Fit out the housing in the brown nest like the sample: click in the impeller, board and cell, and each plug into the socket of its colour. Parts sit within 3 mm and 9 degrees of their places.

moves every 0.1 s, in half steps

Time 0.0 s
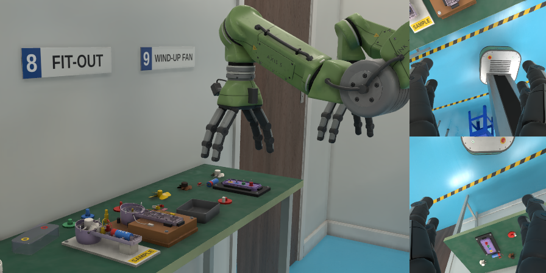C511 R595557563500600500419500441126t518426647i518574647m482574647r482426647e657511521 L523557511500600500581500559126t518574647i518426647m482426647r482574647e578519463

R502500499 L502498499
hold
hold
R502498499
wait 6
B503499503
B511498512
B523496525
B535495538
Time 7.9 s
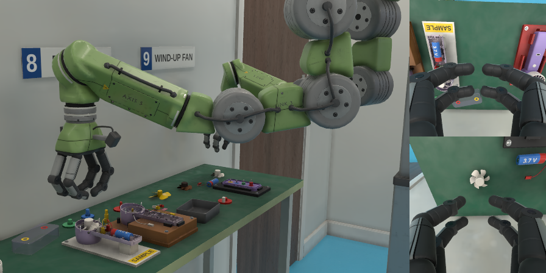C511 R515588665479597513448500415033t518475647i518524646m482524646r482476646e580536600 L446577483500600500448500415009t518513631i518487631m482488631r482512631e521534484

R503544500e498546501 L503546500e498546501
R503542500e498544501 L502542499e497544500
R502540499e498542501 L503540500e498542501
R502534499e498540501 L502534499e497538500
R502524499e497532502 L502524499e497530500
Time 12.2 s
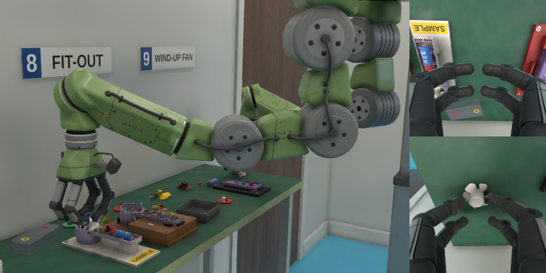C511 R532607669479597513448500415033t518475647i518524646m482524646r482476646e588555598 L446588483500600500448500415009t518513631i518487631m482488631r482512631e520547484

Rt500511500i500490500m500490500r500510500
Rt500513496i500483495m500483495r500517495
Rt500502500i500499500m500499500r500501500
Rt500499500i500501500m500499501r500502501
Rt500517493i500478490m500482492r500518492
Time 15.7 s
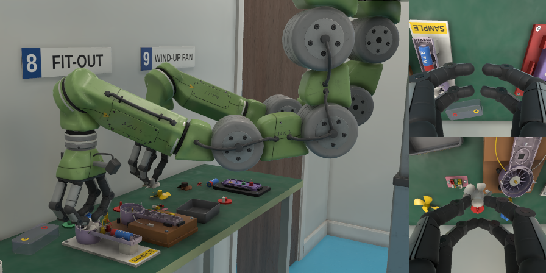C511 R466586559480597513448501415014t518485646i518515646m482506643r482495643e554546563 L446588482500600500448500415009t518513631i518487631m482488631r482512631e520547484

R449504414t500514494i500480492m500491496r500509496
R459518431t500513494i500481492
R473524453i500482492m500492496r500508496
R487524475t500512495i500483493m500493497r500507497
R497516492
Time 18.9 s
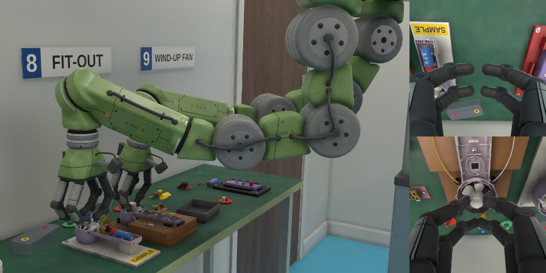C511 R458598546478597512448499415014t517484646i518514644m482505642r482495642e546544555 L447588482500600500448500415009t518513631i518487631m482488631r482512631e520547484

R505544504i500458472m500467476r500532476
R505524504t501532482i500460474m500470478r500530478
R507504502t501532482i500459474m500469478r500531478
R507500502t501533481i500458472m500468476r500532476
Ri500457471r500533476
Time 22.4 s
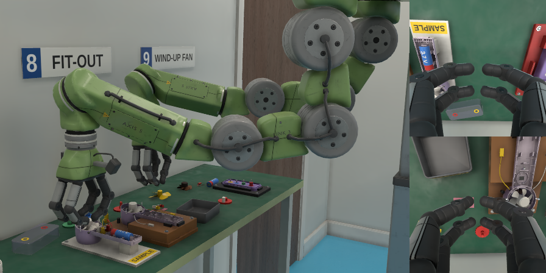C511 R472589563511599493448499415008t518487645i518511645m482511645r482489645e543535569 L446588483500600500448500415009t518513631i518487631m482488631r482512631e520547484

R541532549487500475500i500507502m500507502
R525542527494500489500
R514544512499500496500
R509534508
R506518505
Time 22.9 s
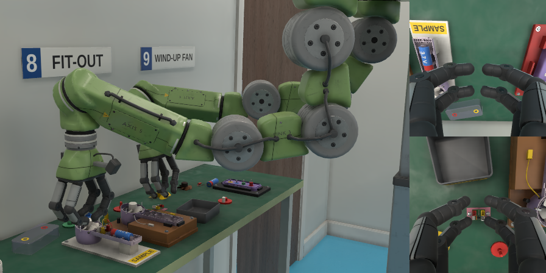C511 R479599571522597487448500415019t518482646i518518647m482518647r482482647e542537574 L446588482500600500448500415009t518513631i518487631m482488631r482512631e520547484

hold
hold
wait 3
R503498498
hold
hold
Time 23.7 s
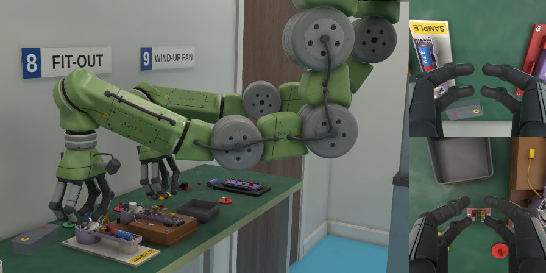C511 R479600570522597487448500415020t518482646i518518647m482518647r482482647e542538574 L446588482500600500448500415009t518513631i518487631m482488631r482512631e520547484

hold
R503512500500498500500
R502524499500496500500
R502526499
R503520500
R503512500
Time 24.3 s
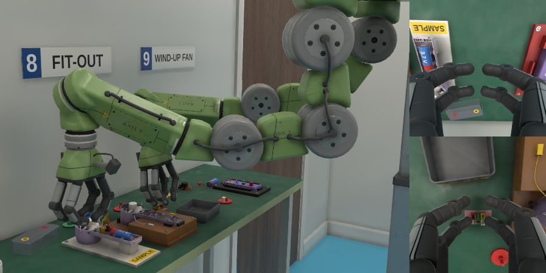C511 R478605570523597487449500414020t518482646i518518647m482518647r482482647e542540574 L446588482500600500448500415009t518513631i518487631m482488631r482512631e520547484

hold
hold
hold
Rt500502500i500497500m500497500r500503500
Rt500504500i500495500m500495500r500505500
Rm500495500r500505500
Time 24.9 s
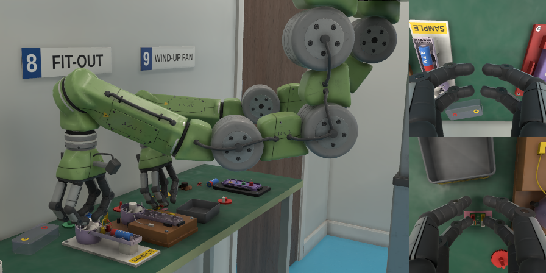C511 R478605570523597487449500414014t518485646i518515647m482515647r482485647e542540573 L446588482500600500448500415009t518513631i518487631m482488631r482512631e520547484

Rt500504501i500495500m500495500r500505500
Rt500504501i500495500m500494500r500506500
Rt500504500i500495500r500506499
Rt500506500i500495500m500499499r500501499
Rt500506500i500495500m500499499
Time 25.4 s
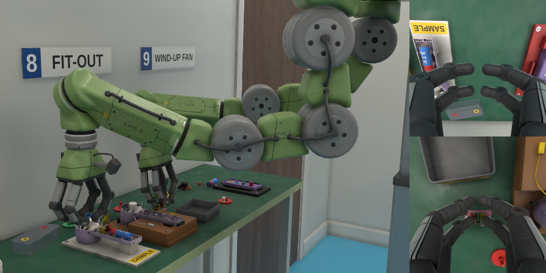C511 R478605570522597487449500414001t518491647i518508647m482513647r482487647e542540573 L446588482500600500448500415009t518513631i518487631m482488631r482512631e520547484

Rt500505500i500495500
R504498502t500501498i500497498m500494498r500506498
R504490499t500504497i500492496m500489496r500511496
R504470495t500502498i500496497m500492497r500508497
R502448489e499470496 Le497502500
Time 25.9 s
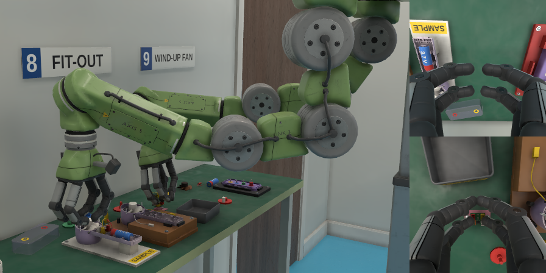C511 R478601569522597487449500414000t518493646i518506646m482513647r482486647e542539573 L446588482500600500448500415009t518513631i518487631m482488631r482512631e520547484

R501436477
R500438463
R498458440500502500500
R494476418
R493492403
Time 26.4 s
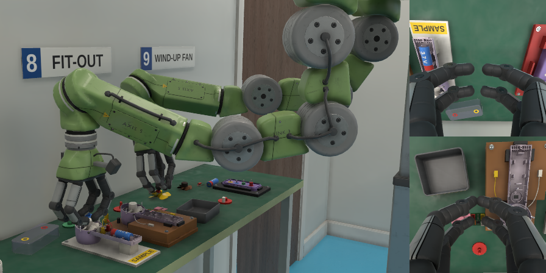C511 R477591555522597487449500414000t518493646i518506646m482513647r482486647e541533568 L446588482500600500448500415009t518513631i518487631m482488631r482512631e520548484

R492496402
R494502405
R494508415498502501500
R498514447
R501516482
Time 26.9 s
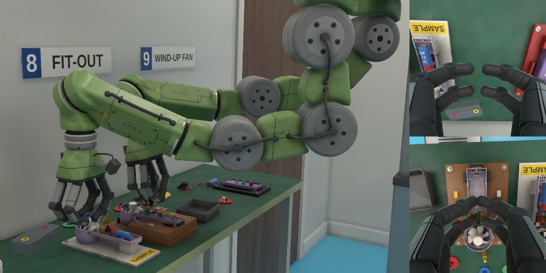C511 R475593535522597487448501415000t518493646i518506646m482513647r482486647e538533557 L446588482500600500448500415009t518513631i518487631m482488631r482512631e520548484

R504512499
R504504502
hold
hold
R503502500
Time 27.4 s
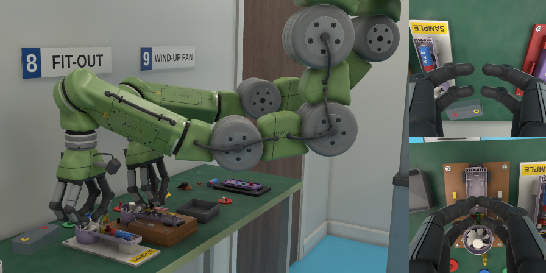C511 R475594535522597487448500415000t518493646i518506646m482513647r482486647e538535557 L446588482500600500448500415009t518513631i518487631m482488631r482512631e520548484

R502504503
R502508506
R501508504
R504508502
R503508500
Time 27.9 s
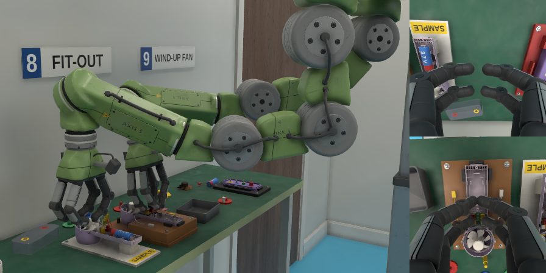C511 R475597536522597486448500415000t518493646i518506646m482513647r482486647e538535557 L446588482500600500448500415009t518513631i518487631m482488631r482512631e520548484

R504512499
R503514500
R506520501r500508498
R507528502m500493498r500509498
R505534504
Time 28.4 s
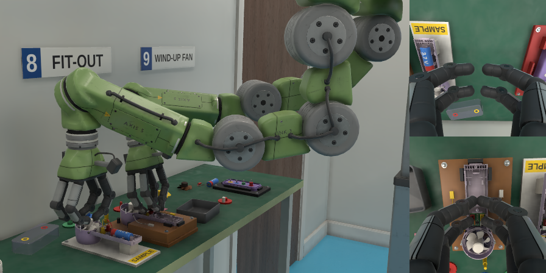C511 R475598535520597487447499415000t518493646i518506646m482512646r482485646e537536557 L447588482500600500448500415009t518513631i518487631m482488631r482512631e520548484

R505540504
R505544504
R508548504
hold
R509544506
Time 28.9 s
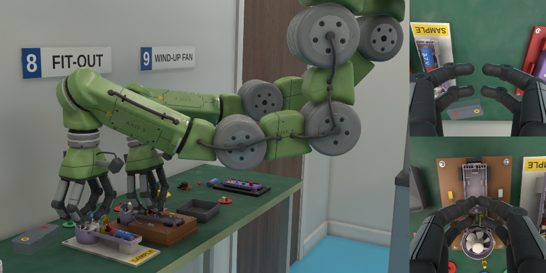C511 R474598535519597487447499415000t518493646i518506646m482512646r482484646e537536557 L447587482500600500448500415009t518513631i518487631m482488631r482512631e520548484

R509524506
R509504506
R508500504
Rm500492498 L501498502
hold
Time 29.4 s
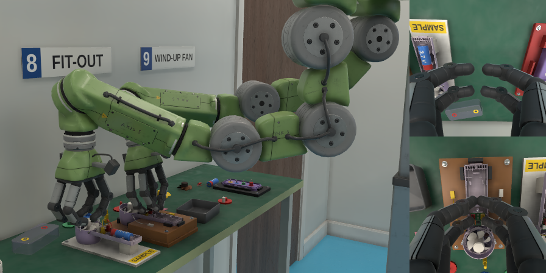C511 R474598536521597487448500415000t518493646i518506646m482513647r482487647e538536557 L446588482500600500448500415009t518513631i518487631m482488631r482512631e520548484

hold
hold
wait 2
Rt500502499
Rt500500499i500499500m500494498r500505498
Rt500496500i500504500m500498498r500502498
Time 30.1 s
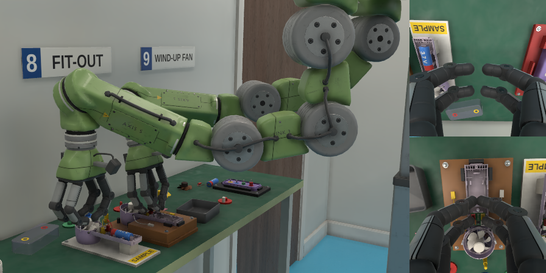C511 R475598536521597487448500415000t518492646i518506646m482513647r482487647e538536557 L446588482500600500448500415009t518513631i518487631m482488631r482512631e520548484

Rt500493501i500508501m500500499r500499499
Rm500501500
Rm500501500r500499500
R506500501
R506486501r500499500
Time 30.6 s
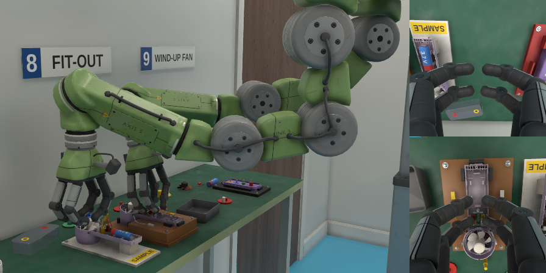C511 R475598536522597487448500415012t518486647i518514647m482514646r482486646e538536557 L446588482500600500448500415009t518513631i518487631m482488631r482512631e520548484

R504468502
R503456500
R503460500
R506474501
hold
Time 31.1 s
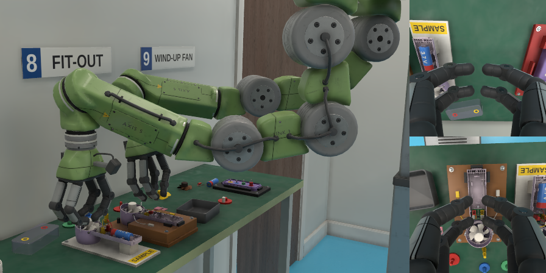C511 R475590536522597486448500415012t518486647i518514647m482515646r482486646e538533557 L446588482500600500448500415009t518513631i518487631m482488631r482512631e520548484

hold
R503500500
hold
Ri500501500
Rt500491503i500509503m500508503r500492503
Rt500472506i500528506m500528506r500472506
Rt500453503i500547503m500547503r500453503
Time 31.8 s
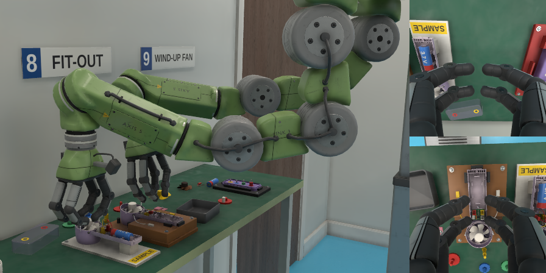C511 R475590536522597487448500415031t518476650i518523650m482523650r482477649e538533557 L446588482500600500448500415009t518513631i518487631m482488631r482512631e520548484

Rt500453497i500550497m500550497r500449497
Rt500466494i500536494m500536494
Rr500481495
hold
hold
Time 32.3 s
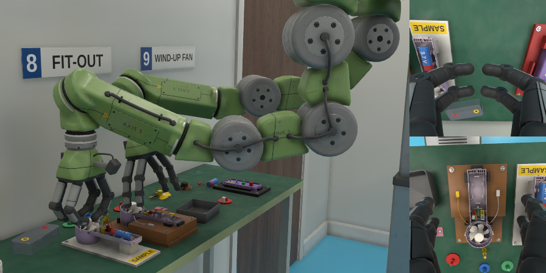C511 R475590536522597487448500415126t518427647i518573647m482573647r482427647e538533557 L446588482500600500448500415009t518513631i518487631m482488631r482512631e520548484

hold
R511498522500490500500t500505500i500498500m500497500r500503500
R522498543498480501500t500513500i500492500m500492500r500509500 L505498504
R535498574497466502500i500489500m500488500r500512500 L516500518497502500500
R543498595497456502500t500509500i500490500m500489500r500511500 L530502537494504499500
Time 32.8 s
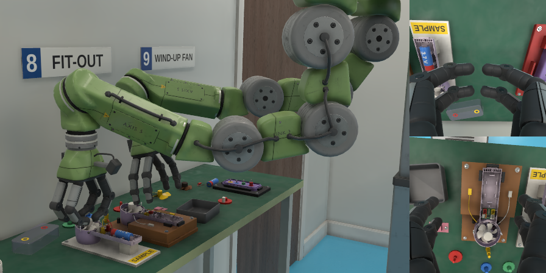C511 R478590544523597488460499409113t518437647i518566647m482566647r482435647e541534561 L447588483500600499448500415009t518513631i518487631m482488631r482512631e521548485

R548498606497452502500t500506500i500490500m500489500r500511500 L551506562490504497500
R551498609496450501500t500505500i500490500m500489500r500511500 L565506581488504497500
R548498609497450500500t500505500i500490500m500489500r500511500 L572508591485506496500
R545498608497448500500t500505500i500490500m500489500r500511500 L572510594485506496500
R545500608497448500500t500506500i500490499m500489496r500511496 L572512594486506495500
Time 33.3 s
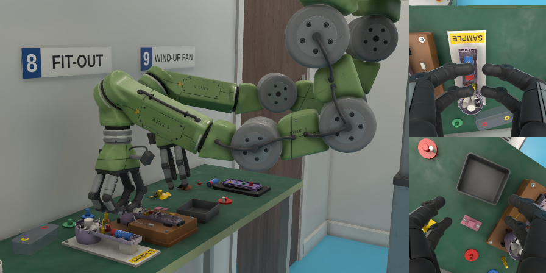C511 R490589571524597495502494400090t518445647i518551647m482549647r482451647e552532571 L462590503502599488444491418009t518513631i518487631m482488631r482512631e533549491

R544498610497448500500t500507500i500490496m500489492r500511492e532502536 L571512592486506495500
R544498610497450500500t500508499i500489490m500488486r500512486 L571510592486506495500
R544498610496450498500t500509497i500487485m500488487r500512487e526506535 L572510594486506495500e509496516
R544500610496448498500t500509493i500489487m500489491r500511491 L572512594486506495500
R541500609496448498500t500509490i500489492m500489496r500511496 L568514589485504496500
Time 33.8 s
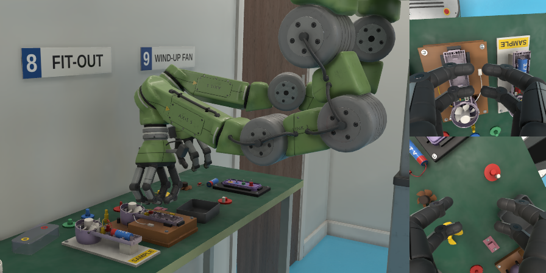C511 R499589597525597501541491409061t518457645i518534635m482532633r482468633e560532581 L478593524504597476439484422009t518513631i518487631m482488631r482512631e539548498

R541498609498448497500t500511487i500490497m500492499r500506499e519506533 L555522571490502497500
R541498609498448497500t500511490i500494500r500505500e519512533 L540532550496502498500e501504522
R541498606498448497500t500509494i500495500r500503500e518516531 L525534527e500504510
R538496606498448497500t500507498 L512524513500500500500
R539504600498450497500t500507499m500499500
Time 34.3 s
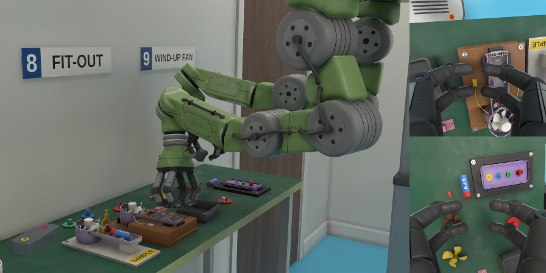C511 R509589625524597509577486438035t518472631i518523631m482523631r482477631e565534589 L489600539505595469437479425009t518513631i518487631m482488631r482512631e539547503

R534508589499456498500t500502499i500494498m500494498r500506498
R522516556500472500500t500501500i500499500m500499500r500501500e508502514 L502498499e498510501
R508520521502488499500t500502499i500496498m500496498r500504498 L502500499
R503514500t500502501i500502501m500503501r500497501
hold
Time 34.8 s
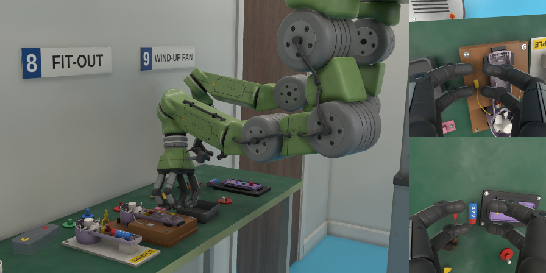C511 R515593641523596514590484460025t518478630i518519629m482519629r482481629e567534593 L489601539505595469438479425009t518513631i518487631m482488631r482512631e539549503

R500498497m500503501
hold
Ri500501500
hold
hold
R500500497
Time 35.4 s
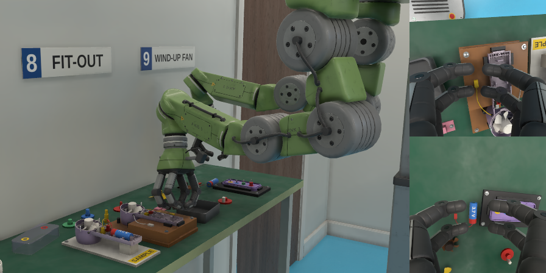C511 R515593641523596514590484460028t518478631i518522631m482522630r482478631e567535593 L489601539505595469438479425009t518513631i518487631m482488631r482512631e539549503

hold
hold
hold
R502498499 L502504499500496500500
L499508498500494500500
L499510498e497500502
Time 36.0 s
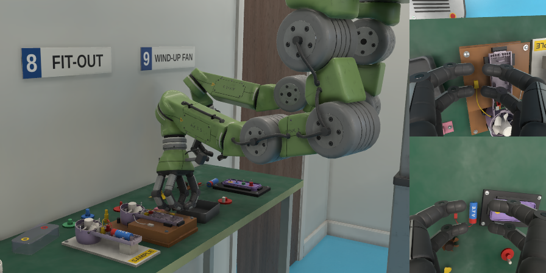C511 R515593641523596514590484460028t518478631i518522631m482522630r482478631e567535593 L489602539506595469439479423009t518513631i518487631m482488631r482512631e539549503

L502510499500498500500e498498501
Re498510501 L502510499e498496501
L502508499
L502504499
hold
hold
